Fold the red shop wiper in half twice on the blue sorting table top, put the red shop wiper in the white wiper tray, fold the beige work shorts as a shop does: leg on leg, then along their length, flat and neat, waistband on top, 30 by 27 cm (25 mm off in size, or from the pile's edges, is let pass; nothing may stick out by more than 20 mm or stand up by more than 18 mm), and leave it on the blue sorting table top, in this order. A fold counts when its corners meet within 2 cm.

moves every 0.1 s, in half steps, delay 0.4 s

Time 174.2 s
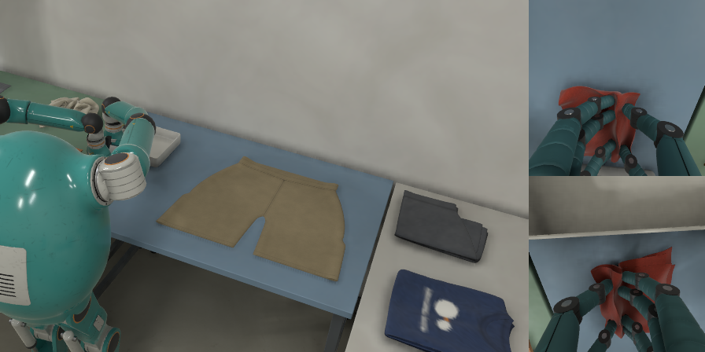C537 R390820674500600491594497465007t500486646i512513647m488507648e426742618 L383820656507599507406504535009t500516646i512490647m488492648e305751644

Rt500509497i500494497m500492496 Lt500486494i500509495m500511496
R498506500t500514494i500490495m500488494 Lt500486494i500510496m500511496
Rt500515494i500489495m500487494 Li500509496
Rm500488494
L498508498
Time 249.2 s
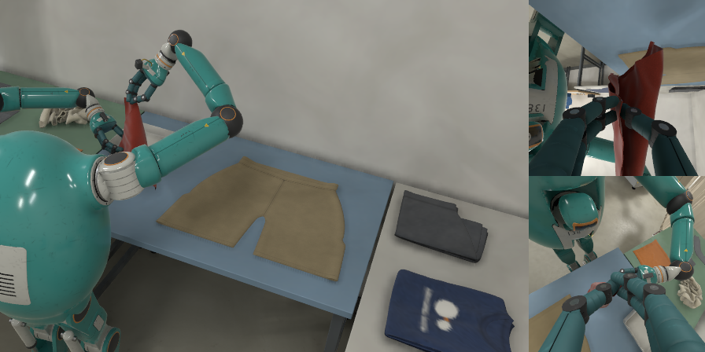C537 R418724632439578485444471578000t500496646i512500646m488505649e492709585 L404776638564542435571500570000t500508646i512496648m488496648e300744645

Lt500483491i500514493m500514493
hold
hold
hold
hold
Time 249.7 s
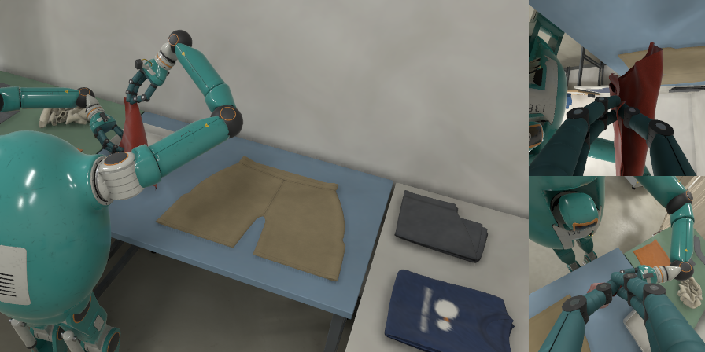C537 R418724632439578485444471578000t500496646i512500646m488505649e492709585 L404776638564542435571500570000t500507646i512497648m488497648e300744644

hold
hold
hold
hold
hold
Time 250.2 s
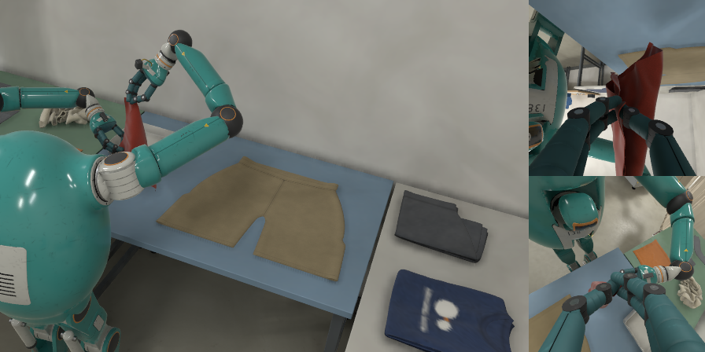C537 R418724632439578485444471578000t500496646i512500646m488505649e492709585 L404776638564542436571500570000t500506646i512498647m488497648e300744645

hold
hold
hold
hold
hold
